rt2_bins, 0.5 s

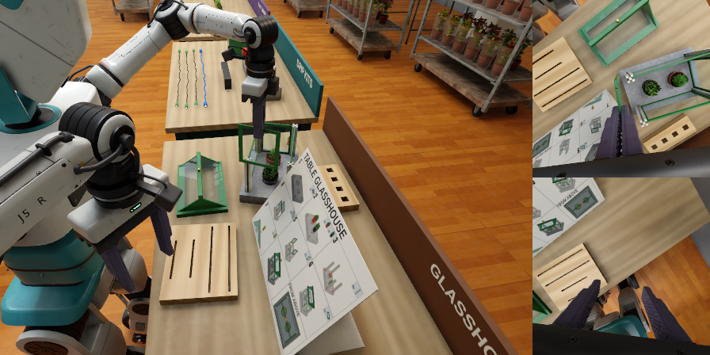R 301 -209 302, 0 0 -100, -57 -82 0, 72. L 490 213 289, 0 0 -100, 32 95 0, 3. Base. Camera 476 -521 768, 4 75 -66, 100 -2 3

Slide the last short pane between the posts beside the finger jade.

0 128 128 128 128 128 128 111 152 152 127 129 128 159 255 128 128 128
